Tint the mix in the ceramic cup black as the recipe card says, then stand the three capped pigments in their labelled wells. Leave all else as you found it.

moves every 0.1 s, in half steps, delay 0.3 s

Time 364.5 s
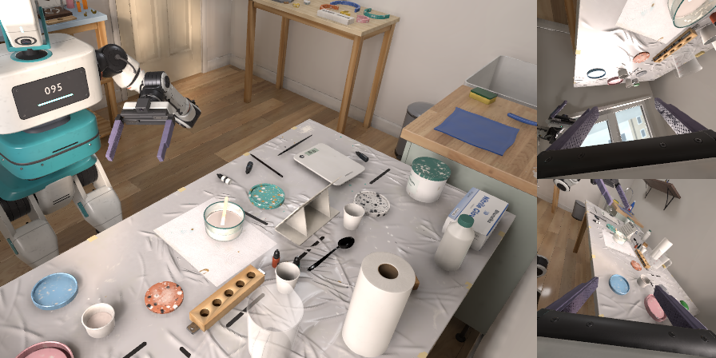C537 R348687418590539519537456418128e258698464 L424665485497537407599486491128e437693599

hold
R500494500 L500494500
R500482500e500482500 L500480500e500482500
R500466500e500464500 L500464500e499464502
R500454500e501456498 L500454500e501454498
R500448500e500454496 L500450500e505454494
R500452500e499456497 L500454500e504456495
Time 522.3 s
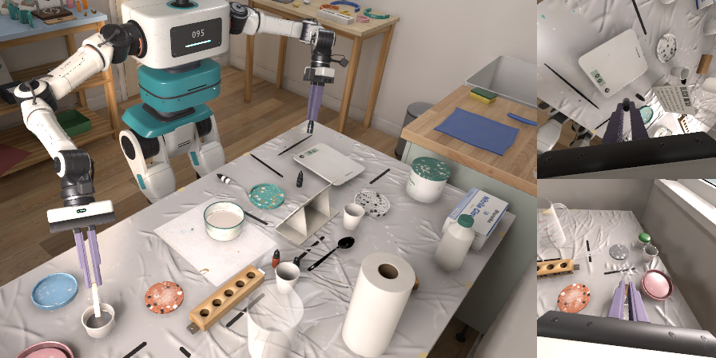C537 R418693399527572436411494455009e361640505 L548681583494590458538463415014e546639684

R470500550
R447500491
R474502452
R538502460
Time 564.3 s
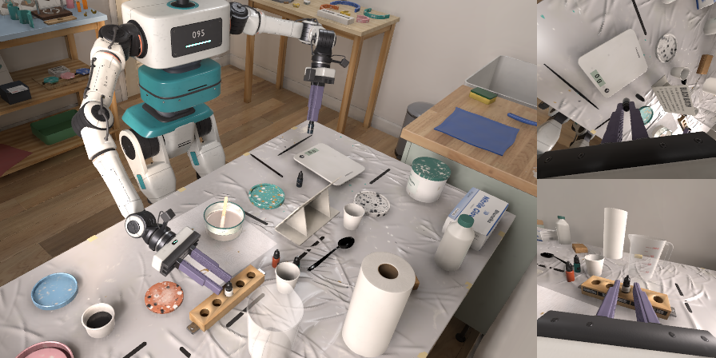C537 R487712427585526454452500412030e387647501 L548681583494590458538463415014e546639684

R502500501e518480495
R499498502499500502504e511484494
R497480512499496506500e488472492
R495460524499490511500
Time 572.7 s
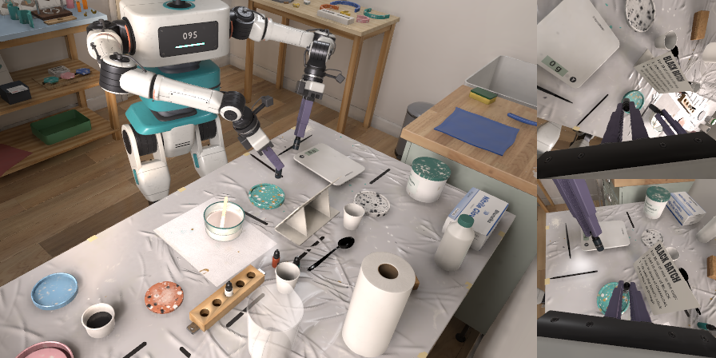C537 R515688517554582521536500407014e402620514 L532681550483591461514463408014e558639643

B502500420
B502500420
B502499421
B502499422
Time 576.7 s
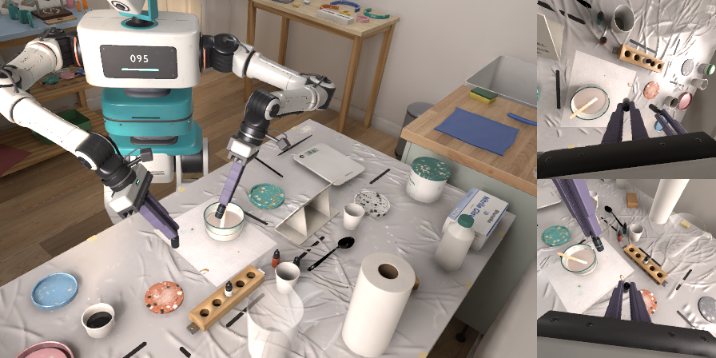C537 R464688444557582503504500400014e362620473 L490681469471590469484463409014e547639556

B506500531
R498498499 B504500519
L498498499
R496500498
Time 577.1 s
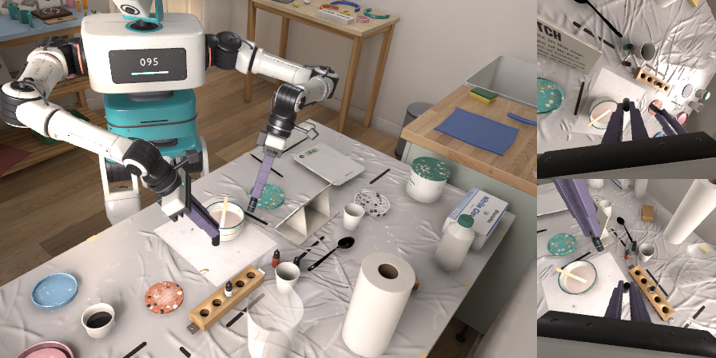C537 R484688448556582511519500402014e377620464 L506681477476590465497463407014e550639570

hold
R500500500
L501502498
hold
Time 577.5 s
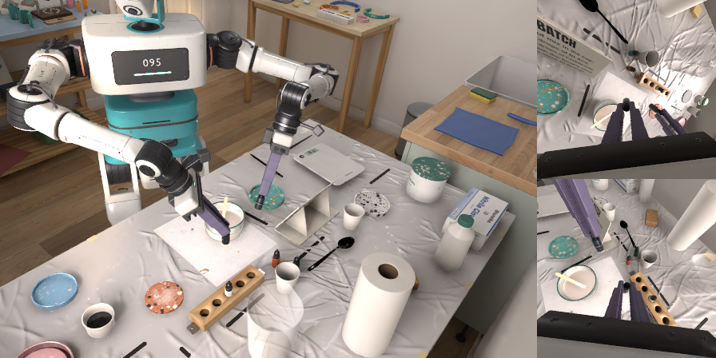C537 R487688449556582512521500402014e378620463 L508681478477590464499463407014e550639571

L500500500
hold
hold
R500500496500502500500
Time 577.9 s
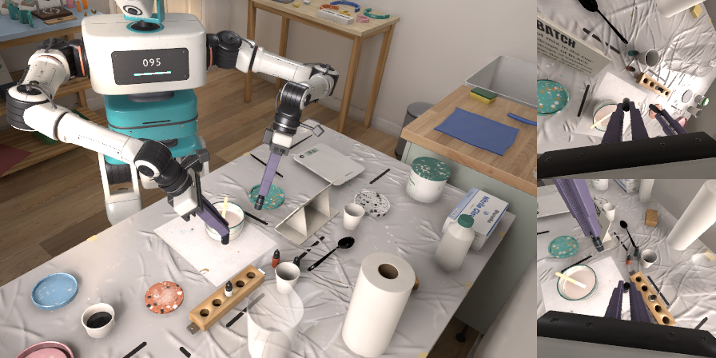C537 R487688449556582512521500402014e378620463 L508681478477590464499463407014e550639571

R496502476500508500500
R491504454499514502500
R485510432499522502500
R485514418499528502500
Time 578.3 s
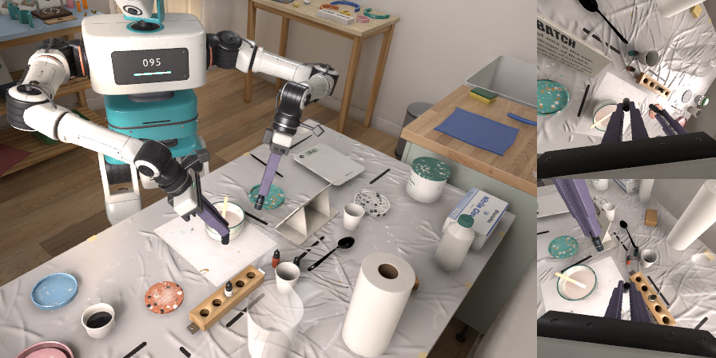C537 R487688448556582511520500402014e378620463 L509681478477590464499463407014e550639571

R483518413500530500500
R483522413500530500500
R482528415498530499500
R483536422498530499500
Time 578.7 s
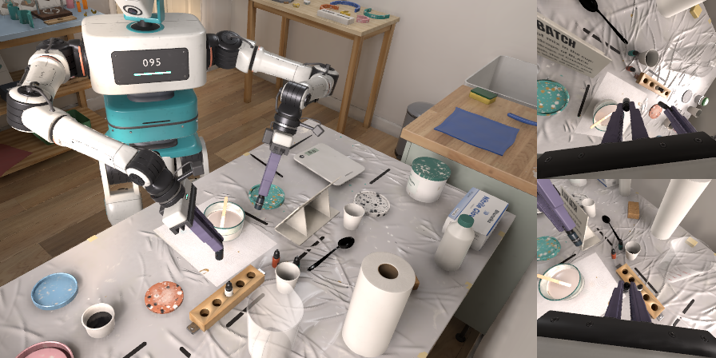C537 R484691432557582501502500400014e379622463 L509681478477590464499463407014e550639571

R487542437498526499500
R492544455498522499500
R497536474497518497500
R499526488499510497500
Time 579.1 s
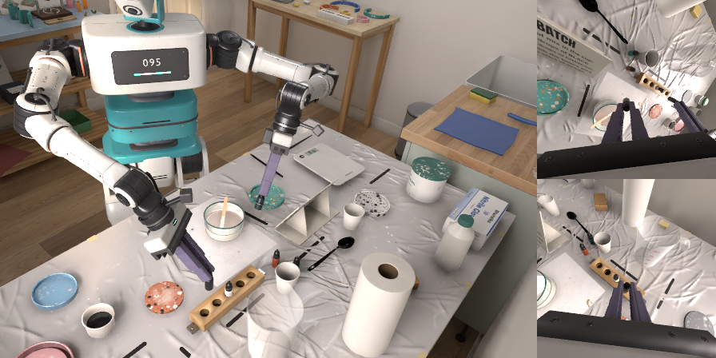C537 R480698414556582489480501402014e382628463 L509681478477590464499463407014e550639571

R500514496500504500500
R502504501500502500500
hold
hold
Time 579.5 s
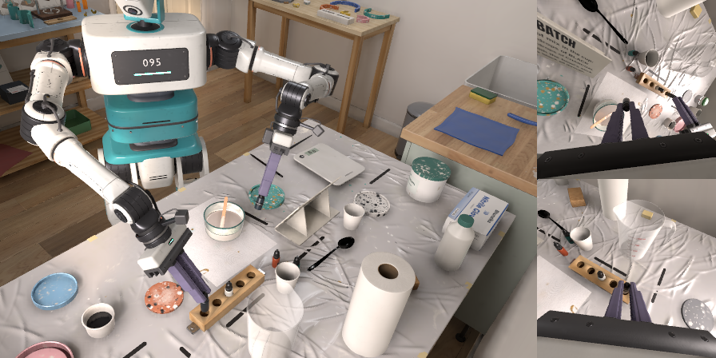C537 R479705409555581482469500405014e383631464 L509681478477590464499463407014e550639571

hold
hold
hold
hold
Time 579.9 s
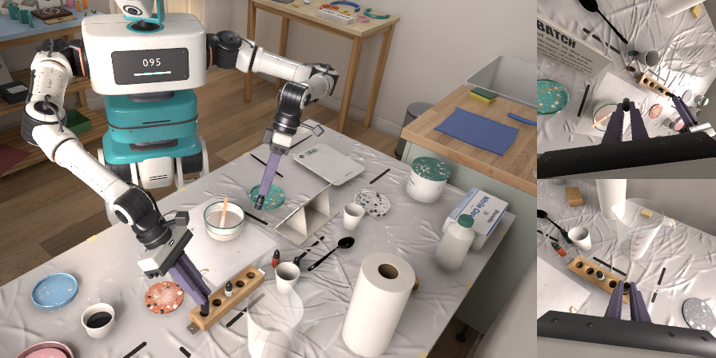C537 R479705409555581482469500405014e383631464 L509681478477590464499463407014e550639571

hold
R500504500
R500508500
R500510500
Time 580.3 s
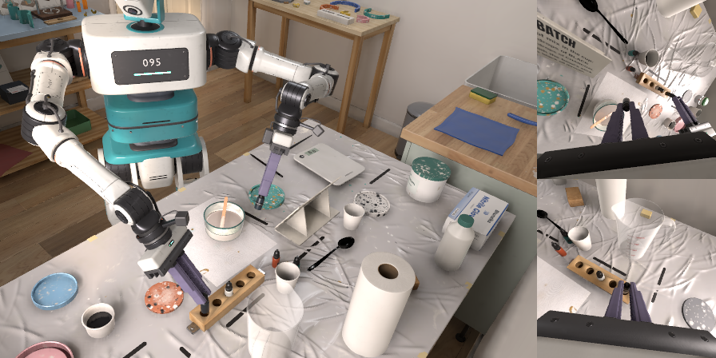C537 R479705409555581482469500405014e383631464 L509681478477590464499463407014e550639571

R501510498
R501510498
R500510500
R500512500
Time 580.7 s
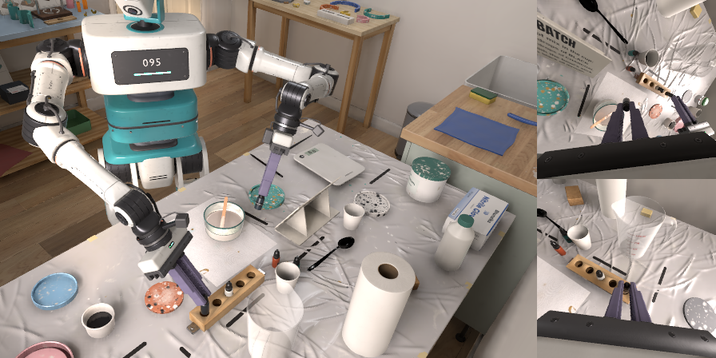C537 R479707409555581482469500405014e383632464 L509681478477590464499463407014e550639571

R500512500
R500512500
R500510500
R500510500
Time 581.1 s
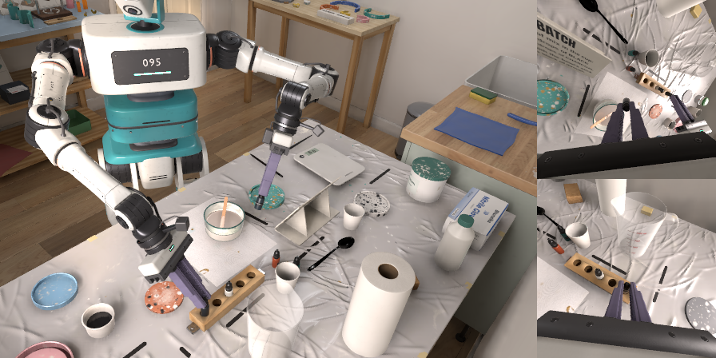C537 R479709409555581482469500405014e384634465 L509681478477590464499463407014e550639571

R500510500
hold
hold
hold
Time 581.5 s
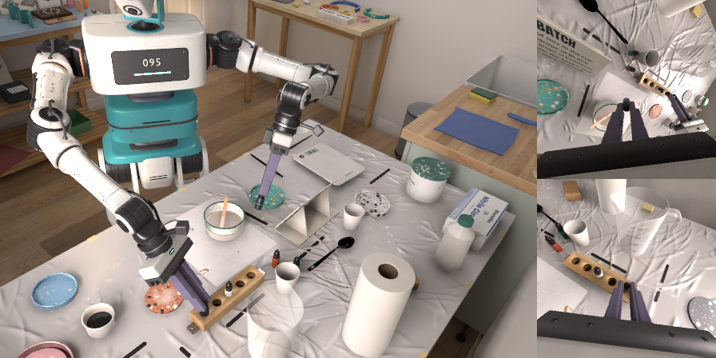C537 R479712409555581482469500405014e385635465 L509681478477590464499463407014e550639571

R500502500500500500516 L498506477508490502500
L494514451517478501500
R500502500 L493522430522468499500
L493528420526462497500
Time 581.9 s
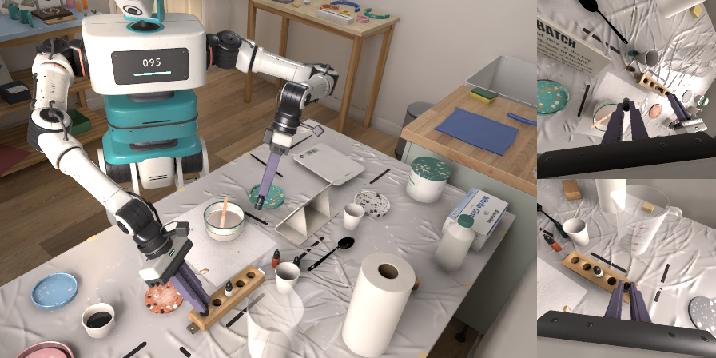C537 R479712409555581482469500405014e385635465 L509681478477591465500464407014e549639568

L491532414526458497500
L491536414525456494500
L492542417524456491500
R500498500 L493548424522456490500
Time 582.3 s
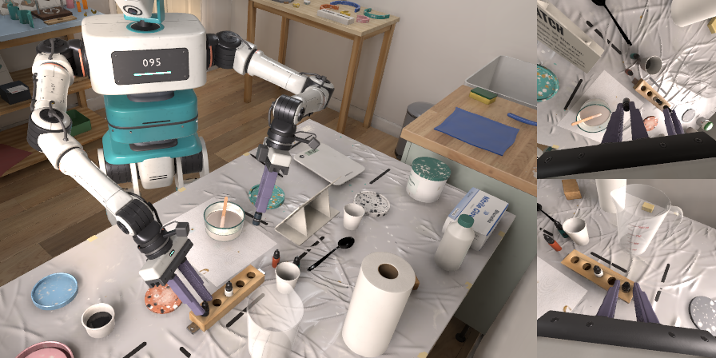C537 R479712409555581482469500405030e384635465 L507687462484596478524482405014e539641543

R495486502 L496550438518462491500
R487472505 L498550457513468491500
R477456507 L500542476508476493500
R472448509500500500504 L502532490505484494500
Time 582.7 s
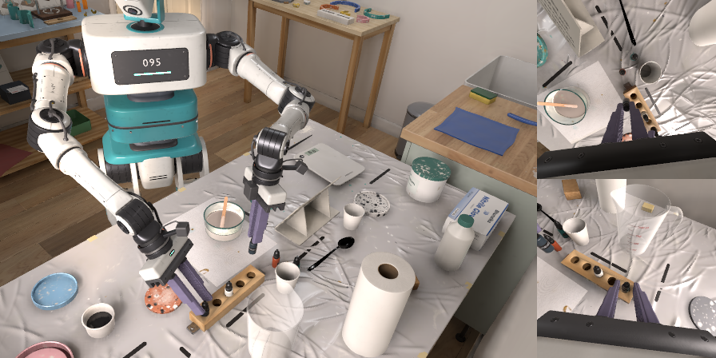C537 R479712409555581482469500405030e383634464 L505697445494600494554498416014e520638521

R469450510 L502518496502492496500
R464460512e457456493 Le498500499
R449460514
R436458514
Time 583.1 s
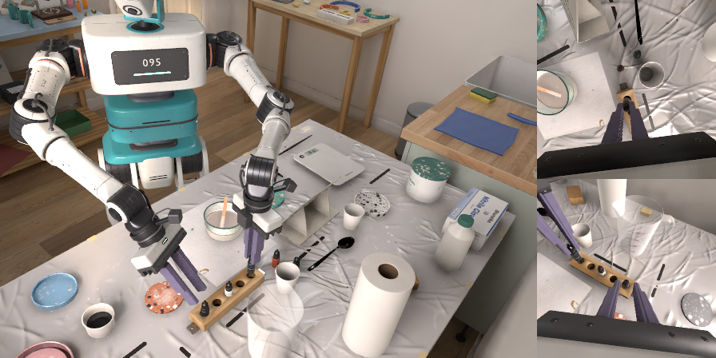C537 R474702411556581481468500405030e374625462 L505705440499600500566501425014e512639515

R426462516
R424468517
R432474515
R444480511
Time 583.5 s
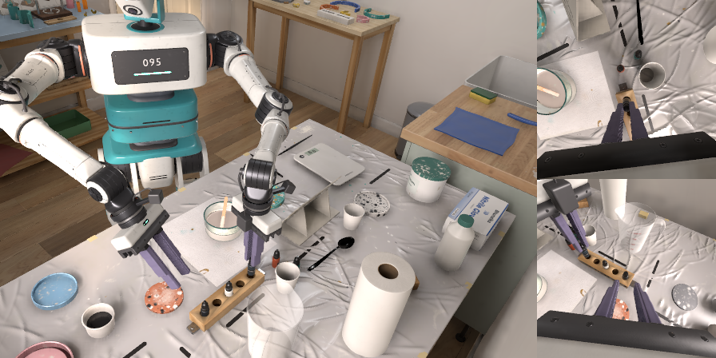C537 R462693414555581481468499405034e359616461 L505705440499600500567500426014e512639515

R468490507
hold
hold
hold
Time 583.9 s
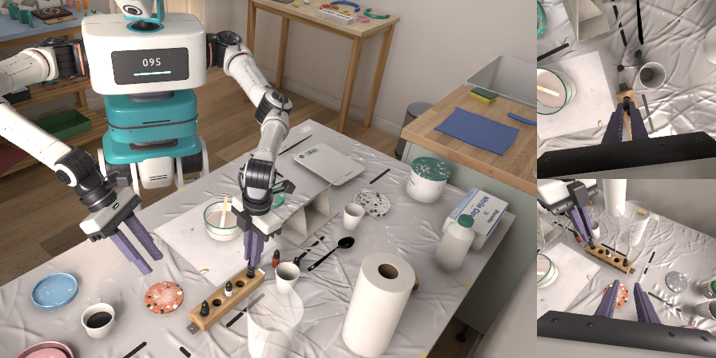C537 R448687417556581481468500405034e346612463 L505705440499600500567500425014e512639515

hold
L500504500
L500508500
L500512500
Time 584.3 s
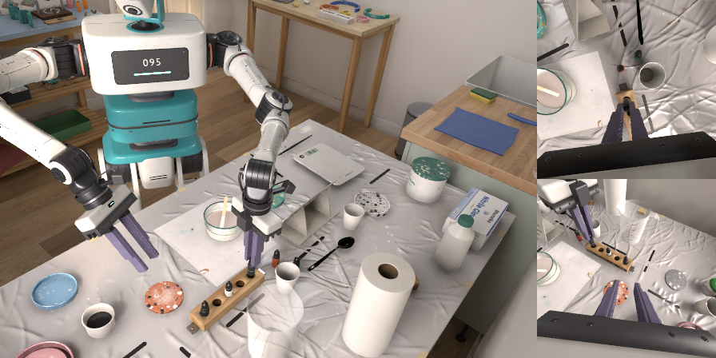C537 R448688417555581482469500405034e346612463 L505705440499600500567500425014e512639515

L500512500
L500512500
L501510498
L501510498
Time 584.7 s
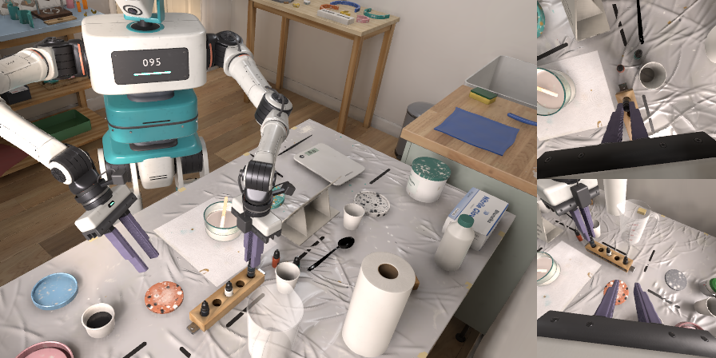C537 R448688417555581482469500405034e346612463 L505707440499600500567500425014e512640515

L500510500
L500512500
L500512500
L500510500
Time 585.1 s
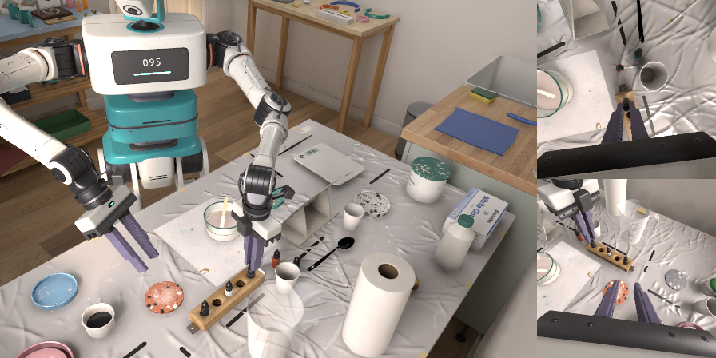C537 R448688417555581482469500405034e346612463 L505709440499600500567500425014e511641515

L500508500
hold
hold
L498502499500500500516
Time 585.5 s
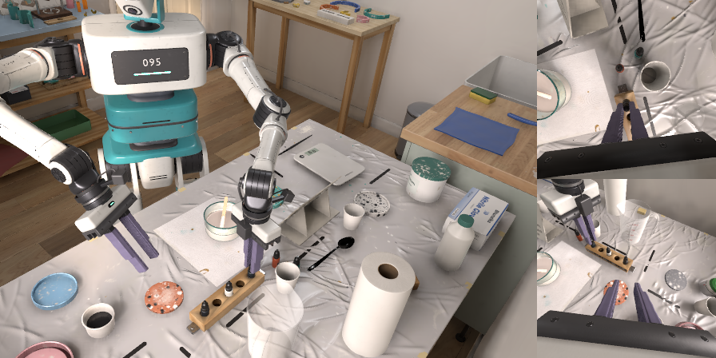C537 R448688417555581482469500405034e346612463 L505712440499600500567500426014e511642515

hold
hold
hold
L500498500
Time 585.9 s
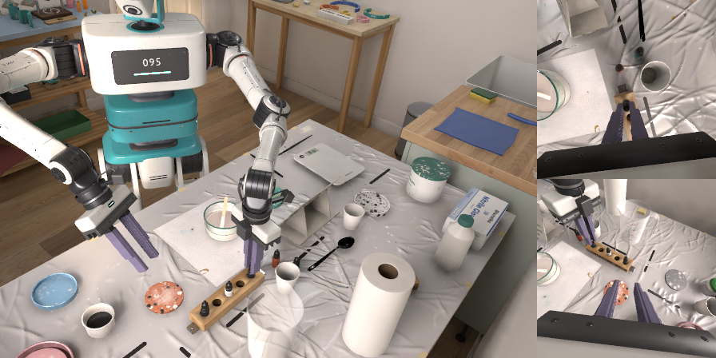C537 R448688417555581482469500405034e346612463 L505712440500600500567500425014e511642515

L500484500
L500468500
L500450500
L501440503500500500504
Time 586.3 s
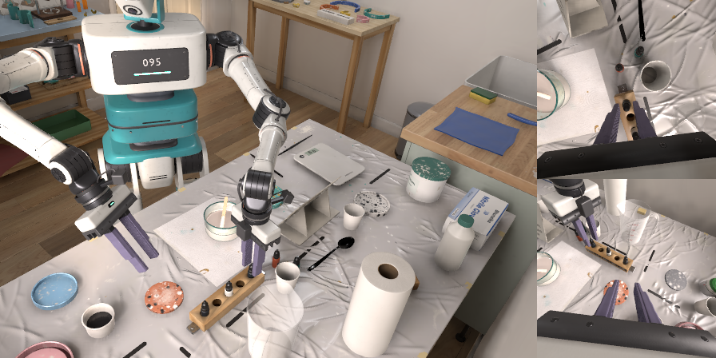C537 R448688417555581482469500405034e346612463 L505712440500600500567500425030e511641515

L500444509494500499500
L499452517486500498500
L497458534481500498500
L492460549480500500500e573516567
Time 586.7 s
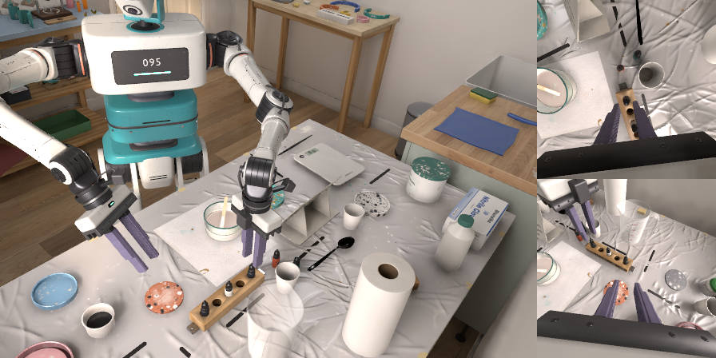C537 R448688417555581482469500405034e346612463 L505700440500600498567499425030e515637517

L492462560478500499500
L490466570475500497500
L490472570477500498500
L489478561480500500500
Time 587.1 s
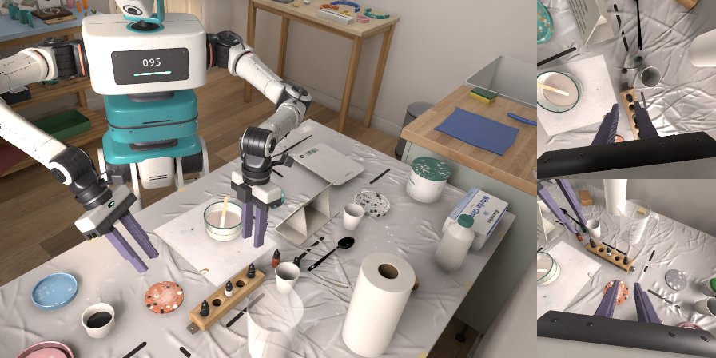C537 R448688417555581482469500405034e346612463 L504691449502599483566486427034e531639531

L492486545487500500500
L496492531491500500500
L496496518496500500500
hold
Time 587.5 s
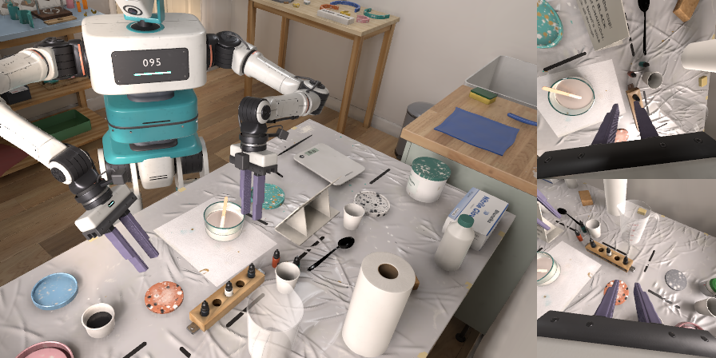C537 R448688417555581482469500405034e346612463 L502685463504594466566472430034e542640547

hold
hold
hold
hold
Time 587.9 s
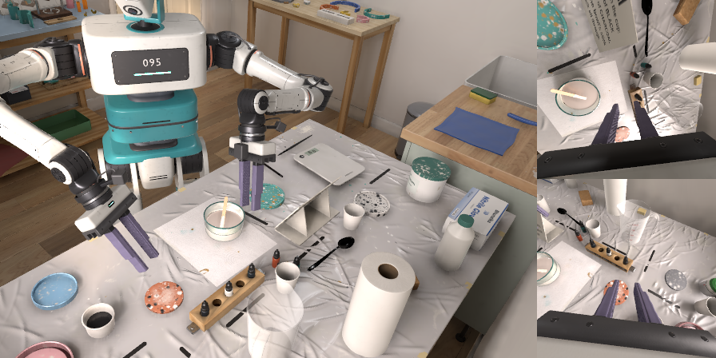C537 R448688417555581482469500405034e346612463 L501684466504593462566469432034e543641549

hold
hold
hold
hold
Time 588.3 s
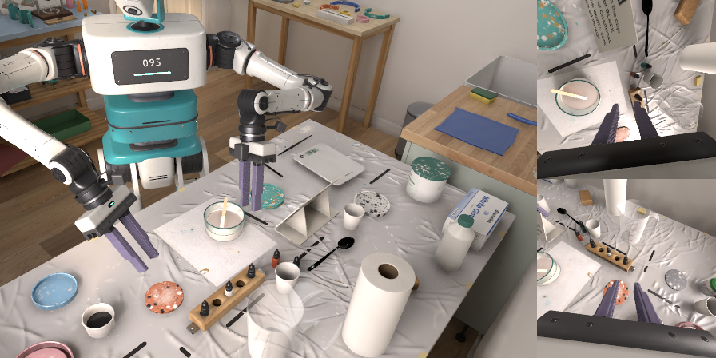C537 R448688417555581482469500405034e346612463 L501684466504593463566470431034e543641549

hold
hold
hold
hold
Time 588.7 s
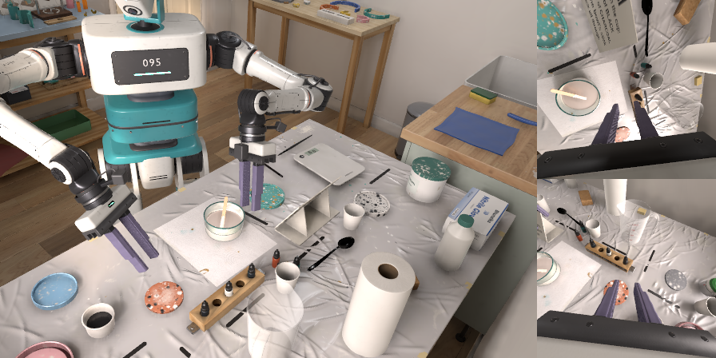C537 R448688417555581482469500405034e346612463 L501684466504593463566470431034e543641549

hold
hold
hold
hold
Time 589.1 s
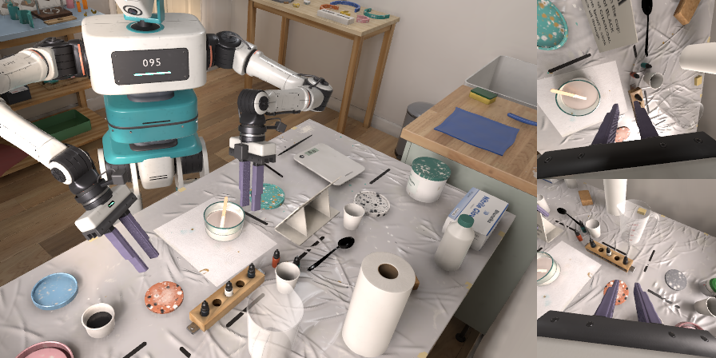C537 R448688417555581482469500405034e346612463 L501684466504593463566470431034e543641549

done
